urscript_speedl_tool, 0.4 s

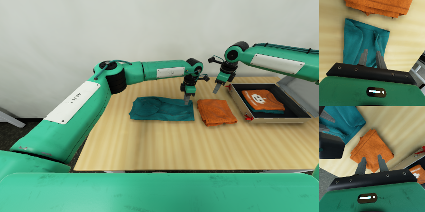R 330 412 467, 0 100 0, 59 0 81, 36. L 162 482 439, -1 99 -17, -2 -17 -99, 26. Base. Head 0 50. Camera 580, 0 77 64, 100 0 0

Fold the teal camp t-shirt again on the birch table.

speedl(in_tool([0.001, -0.001, 0.000, 0.00, 0.00, 0.00]), a=5) # right
rq_move(173) # right
speedl(in_tool([-0.148, -0.045, -0.036, 0.22, 0.01, 0.00]), a=5) # left
rq_move(192) # left
set_base([0.000, 0.000, 0.000])
set_head([0.00, 0.00])
